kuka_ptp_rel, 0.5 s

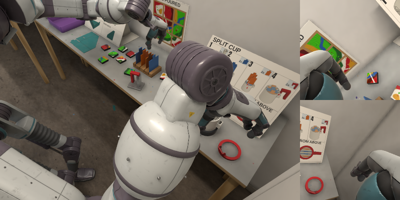R joints 68 23 -17 115 26 -114 26, 730 -197 321, 0 0 -100, 100 0 0, 119, tips 21 -14 152, 30 130 154, 6 130 155. L joints 55 59 -30 128 32 -114 72, 592 393 199, -12 12 -99, -77 -63 1, 33, tips 22 -21 153, 22 -94 155, 8 -55 93. Torso joints 482. Base. Camera 526 -451 746, 3 65 -76, 100 -5 0

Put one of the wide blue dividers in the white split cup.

L: PTP_REL {A1 9.97, A2 3.86, A3 -17.24, A4 -3.63, A5 3.70, A6 1.18, A7 13.69}
L: GRIP(22.1)
L: SET_thumb({thumb_x -0.1, thumb_y -5.7, thumb_z -1.4})
L: SET_index({index_x 0.9, index_y 9.1, index_z -1.3})
L: SET_middle({middle_x 0.1, middle_y 0.2, middle_z 0.5})
